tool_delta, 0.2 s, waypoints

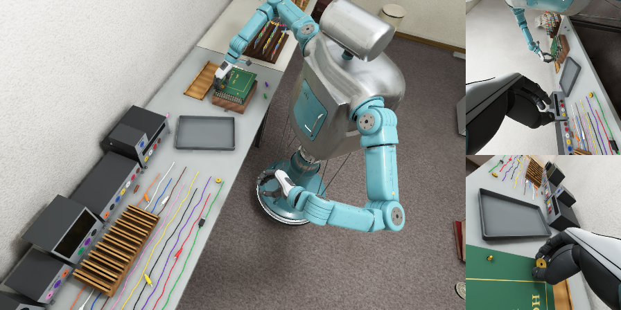R -2 981 1080, 0 100 1, -78 1 -63, 17, tips 16 31 124, 24 61 125, 6 64 124. L 140 809 414, -67 73 12, 5 21 -98, 15, tips 15 -32 125, 24 -62 125, 6 -62 126. Base. Camera 1110, 4 83 55, 100 -5 0

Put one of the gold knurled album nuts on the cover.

R500499503500500534485t501511497i499494498m500493498 L500500500t500500501i500500500m500500500 B500500500
